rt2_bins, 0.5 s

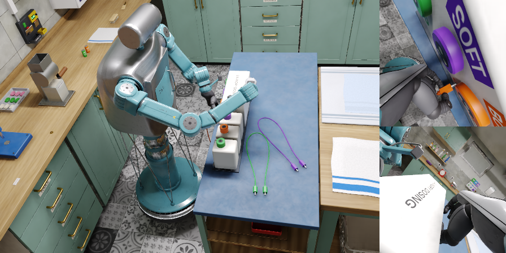R 552 45 1011, 1 34 -94, 0 94 34, 13, tips 17 27 106, 17 67 108, 6 43 74. L 394 -34 923, 36 -85 -39, -1 -42 91, 4, tips 18 -32 107, 19 -59 107, 6 -45 62. Base. Camera 750 -1301 2158, -27 67 -69, 96 23 -15

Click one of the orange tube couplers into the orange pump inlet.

0 123 128 128 128 128 128 219 128 128 128 128 128 128 128 128 128 133 128 128 128 128 128 255 128 126 127 128 129 127 128 128 128 128 128 128
